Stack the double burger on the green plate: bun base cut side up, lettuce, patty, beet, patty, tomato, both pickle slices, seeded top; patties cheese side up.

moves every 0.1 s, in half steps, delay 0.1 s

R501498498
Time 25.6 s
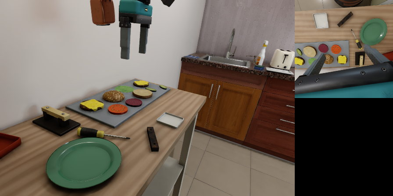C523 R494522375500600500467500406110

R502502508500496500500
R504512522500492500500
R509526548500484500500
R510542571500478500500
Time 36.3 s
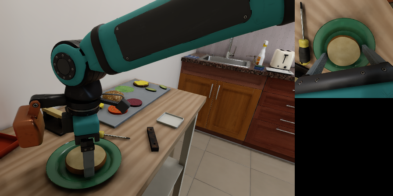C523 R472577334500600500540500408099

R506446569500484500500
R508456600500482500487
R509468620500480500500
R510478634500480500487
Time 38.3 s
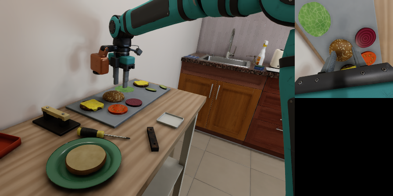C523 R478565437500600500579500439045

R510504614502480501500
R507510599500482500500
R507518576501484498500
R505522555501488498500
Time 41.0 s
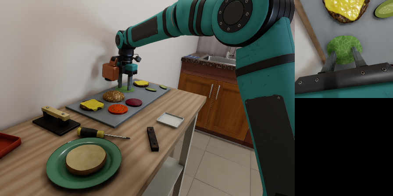C523 R479579460500600500588500452045

R501500498500500500490
R501500498500500500490
R501500498500500500490
R501500498500500500490
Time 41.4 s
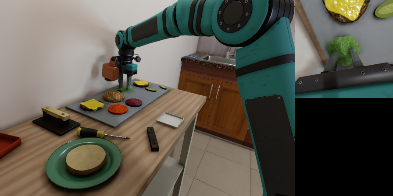C523 R479579461500600500588500452025

R501500498500500500490
R501500498500500500490
R501500498500500500493
hold
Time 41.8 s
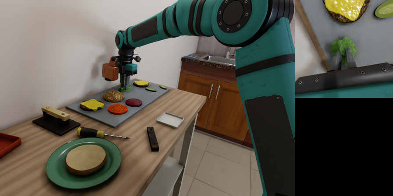C523 R479579461500600500588500452008

hold
R501500498500500500495
hold
R501496498
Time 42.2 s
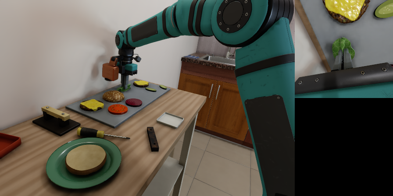C523 R479579461500600500588500452003

R501492498
R502478496
R502462496
R502444496
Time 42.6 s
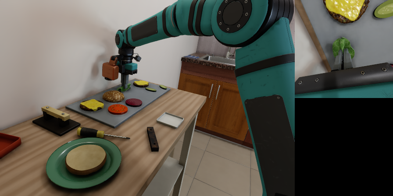C523 R479577461500600500588500452003

R501432498
R501438498
R501458498
hold
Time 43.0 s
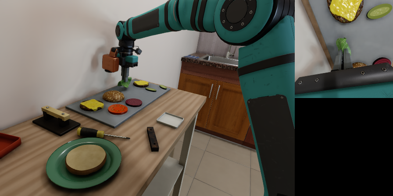C523 R479568461500600500588500452003

R501490498
hold
hold
hold
R500484491
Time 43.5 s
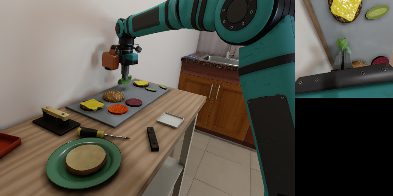C523 R479567461500600500588500452003

R499470484
R498460461
R497456437
R495462407
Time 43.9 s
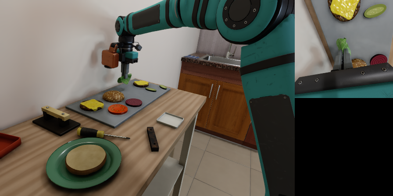C523 R479564457500600500588500452003

R494470384
R493482367
R493490360
R492496358
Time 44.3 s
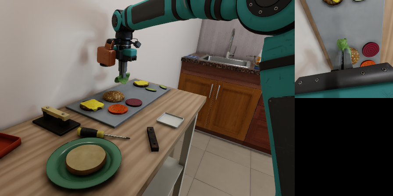C523 R478560440500600500588500452003

R493498356
R493500356
R493500356
R493500356
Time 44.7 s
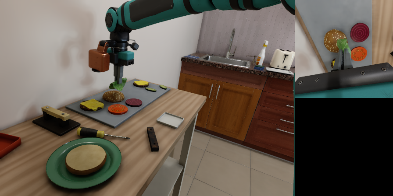C523 R476560414500600500588500452003

R493500356
R493500356
R493500356
R493502356
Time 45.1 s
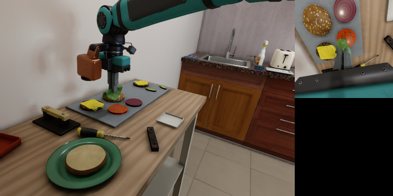C523 R475560394500600500588500452003

R494502354
R493502356
R494500357
R493500358
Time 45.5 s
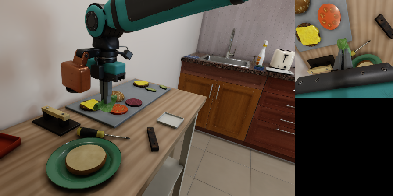C523 R474561371500600500588500452003

R493502363
R493506372
R494508384
R495514398
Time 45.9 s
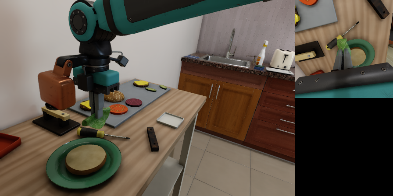C523 R472562350500600501588500452003

R497516412
R497522433
R498526452
R500520470
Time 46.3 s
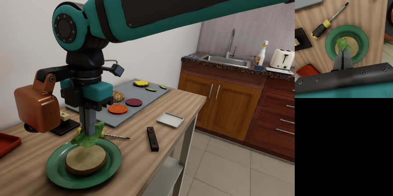C523 R472565337500600500588500452003

hold
R501502494
hold
hold
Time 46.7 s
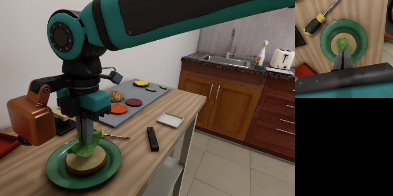C523 R471567334500600500588500452003

hold
hold
R502498501
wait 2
R502502501
R502506501500500500510
R502514501500500500505
R503522499500500500510
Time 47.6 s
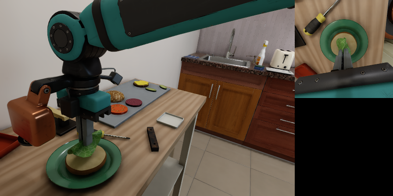C523 R471568334500600500588500452012

R503526499
R503526499
R500524500
R500524500
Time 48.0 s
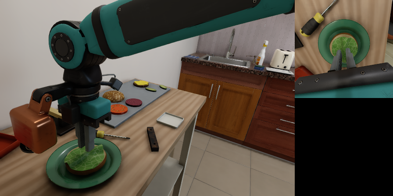C523 R472572334500600500588500452013

R500524500
R503522499502500501540
R503514499
hold
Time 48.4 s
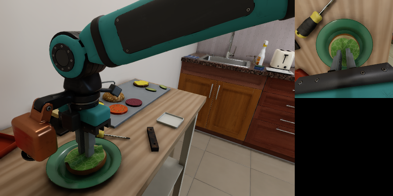C523 R471576334500600500588500452027

hold
hold
hold
R501482498
R502462501
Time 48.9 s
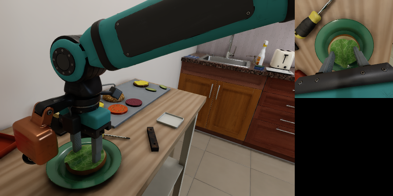C523 R471577334500600501588500452053

R501440507500502500500
R499428520500504500508
R490428545500508500500
R483436570500510500519
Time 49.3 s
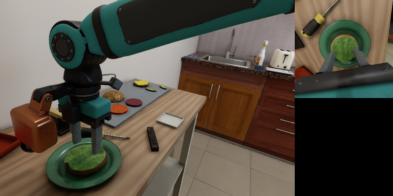C523 R471568336500600501587500451061

R477450599500510500500
R474464617500512500519
R472478630500512500500
R471486636500512500504
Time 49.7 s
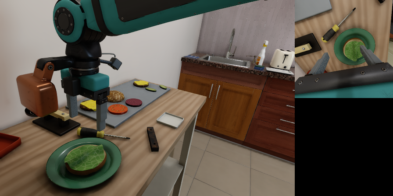C523 R467560351500600500584500446098

R470492638500512500500
R470494638500512500500
R470498638502512501500
R469500635502512501500
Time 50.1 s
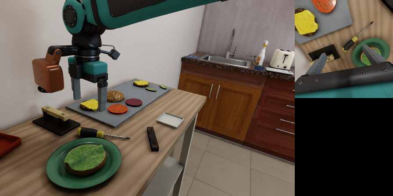C523 R462559373500600499580499440102

R472506630503510499500
R474512622503510499500
R477520608503512499500
R480528589502512501500
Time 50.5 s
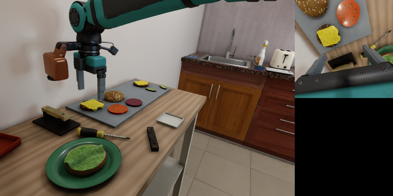C523 R457561394500600500576500436102

R487534563502510501500
R490538540500508500500
R496528520
hold
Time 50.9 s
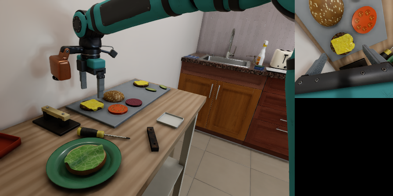C523 R455566405500600500573500431102

hold
R501498498502500501500
hold
hold
R501514494500500500504
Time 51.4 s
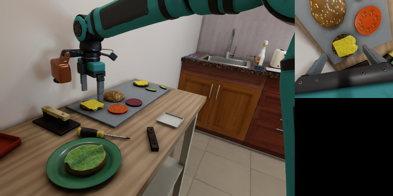C523 R455568406500600500572500431102

R499532493
R499548493
R500552496
R500546496
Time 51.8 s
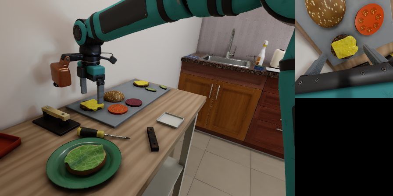C523 R454573405500600500572500431106

R501536498
R501520498
R501508498
hold
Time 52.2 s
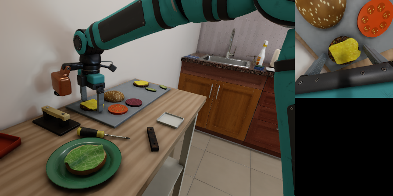C523 R454579405500600500572500431106

R501498498500500500461
hold
hold
hold
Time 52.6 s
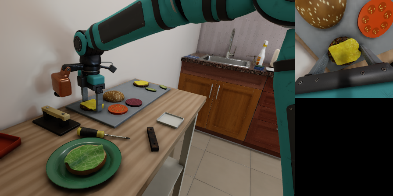C523 R454579405500600500572500431070

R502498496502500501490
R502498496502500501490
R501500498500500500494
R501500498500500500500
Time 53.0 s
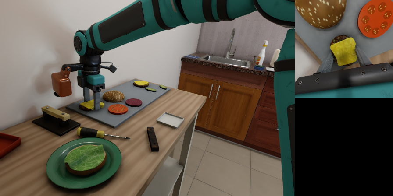C523 R455579405500600500572500431056

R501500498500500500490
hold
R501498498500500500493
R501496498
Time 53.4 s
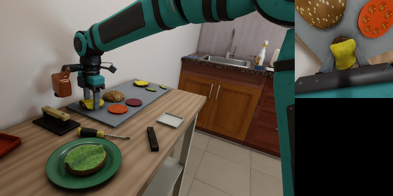C523 R454580405500600500572500431062

R501494498500500500490
R501490498
R501480498
R501468498
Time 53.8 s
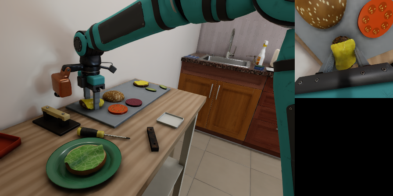C523 R454579405500600500572500431053

R501458498
R501450498
R502450496
R502462496
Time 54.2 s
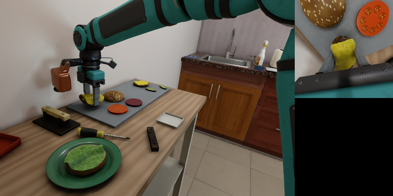C523 R454573405500600500572500431053

hold
hold
hold
hold
